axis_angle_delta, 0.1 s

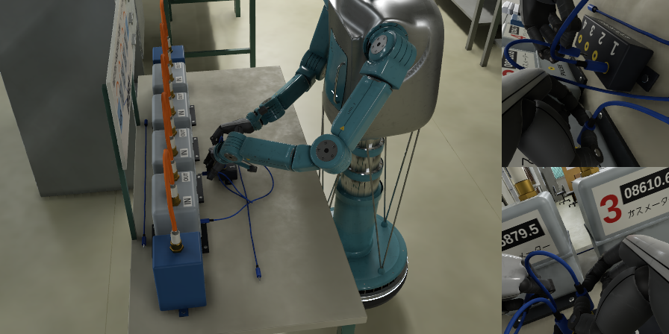R 498 49 80, 44 75 -49, 86 -50 1, 1, tips 17 35 107, 19 58 108, 7 45 62. L 553 130 58, 49 0 -87, -1 100 -1, 2, tips 17 -34 107, 19 -57 108, 7 -45 62. Base. Camera 590 1507 1204, -10 -77 -63, -99 13 -1

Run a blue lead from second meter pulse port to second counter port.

right position: -0.1 -0.1 -0.2; gripper: 0.0; thumb: 0.1 0.8 -0.4; index: 0.1 -0.8 -0.5; middle: 0.0 0.0 0.0
left position: 0.1 0.0 0.0; gripper: 0.0; thumb: 0.1 -1.0 -0.5; index: 0.1 0.9 -0.5; middle: 0.0 0.0 0.0
base: 0.0 0.0 0.0
